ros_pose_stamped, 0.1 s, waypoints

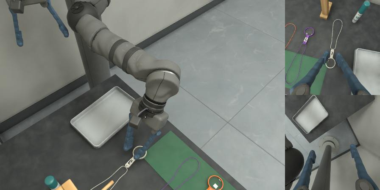R 416 0 265, 0 0 -100, 39 -92 0, 124. L 684 307 69, 38 -29 -88, -60 -80 1, 26. Camera 989 360 722, -62 -5 -78, -8 100 0
right_pose: {position: {x: 0.4160, y: -0.0002, z: 0.2646}, orientation: {x: -0.980, y: -0.199, z: 0.000, w: 0.000}}
right_gripper: {position: 0.1240}
left_pose: {position: {x: 0.6838, y: 0.3067, z: 0.0686}, orientation: {x: 0.919, y: -0.306, z: 0.235, w: 0.082}}
left_gripper: {position: 0.0256}

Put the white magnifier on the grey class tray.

left_pose: {position: {x: 0.6886, y: 0.3006, z: 0.0600}, orientation: {x: 0.915, y: -0.311, z: 0.243, w: 0.084}}
